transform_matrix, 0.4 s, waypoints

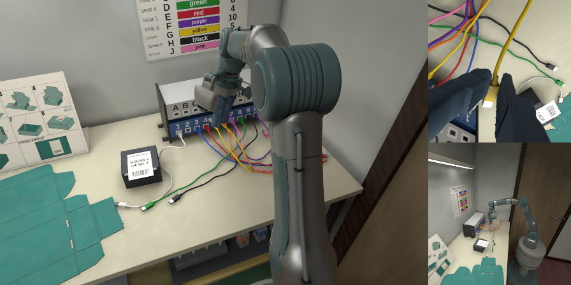R 587 21 184, -5 22 -97, -65 73 20, 12. Base. Camera -94 175 724, 73 -15 -67, -22 -97 -2
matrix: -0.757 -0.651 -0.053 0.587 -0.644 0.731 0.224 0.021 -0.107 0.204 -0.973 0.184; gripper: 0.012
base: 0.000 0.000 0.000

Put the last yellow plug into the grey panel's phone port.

matrix: -0.970 -0.233 0.063 0.689 -0.212 0.948 0.239 -0.069 -0.116 0.219 -0.969 0.159; gripper: 0.007
